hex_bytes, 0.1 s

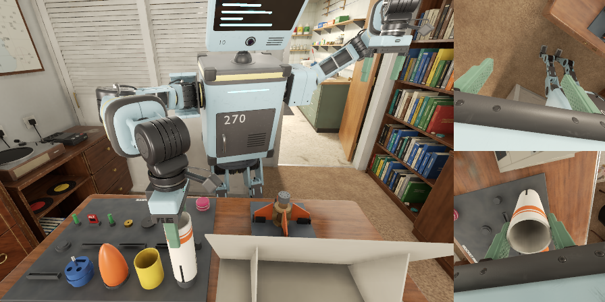R -110 344 318, 0 100 0, -2 0 -100, 55. L 511 101 732, 0 100 0, -97 0 -23, 110. Base. Camera 521, -1 45 89, 100 2 0

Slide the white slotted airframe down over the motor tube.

82A7D17668027F280093E800800800800800800000800800800
